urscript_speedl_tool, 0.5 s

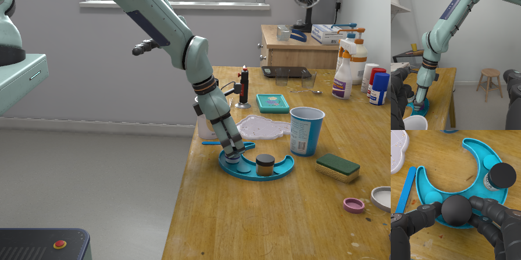R 100 472 963, 40 91 7, 16 0 -99, 38, tips 0 -32 176, 15 30 178, -15 27 178. L -80 262 1165, -1 7 -100, -100 1 1, 152, tips 0 92 177, 15 -91 178, -15 -91 178. Camera 527, 0 41 91, 100 0 0

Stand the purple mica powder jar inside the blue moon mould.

speedl(in_tool([-0.008, 0.000, 0.019, 0.00, 0.00, 0.00]), a=5) # right
rq_move(216) # right
set_thumb([0.000, 0.000, 0.000]) # right
set_index([0.000, 0.000, 0.000]) # right
set_middle([0.000, 0.000, 0.000]) # right
speedl(in_tool([0.000, 0.000, 0.000, 0.00, 0.00, 0.00]), a=5) # left
rq_move(0) # left
set_thumb([0.000, 0.000, 0.000]) # left
set_index([0.000, 0.000, 0.000]) # left
set_middle([0.000, 0.000, 0.000]) # left
